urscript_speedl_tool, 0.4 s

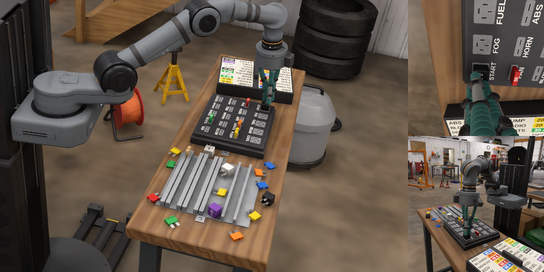R 309 852 1537, 13 99 8, -85 15 -51, 10. Base. Camera 927, 6 55 83, 99 -11 0

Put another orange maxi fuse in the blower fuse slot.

speedl(in_tool([0.000, -0.004, -0.025, 0.00, 0.00, 0.00]), a=5)
rq_move(215)
set_base([0.000, 0.000, 0.000])
